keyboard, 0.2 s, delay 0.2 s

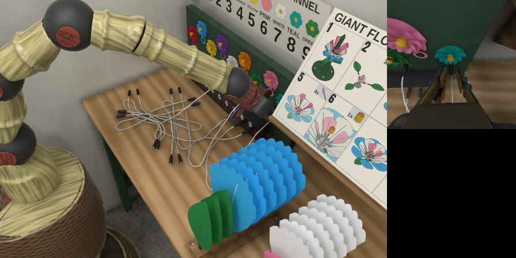R 229 788 831, 52 78 35, 55 0 -83, 24. Camera 919, -3 71 71, 100 4 0

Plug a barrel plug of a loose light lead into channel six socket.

> a12 r11 s7
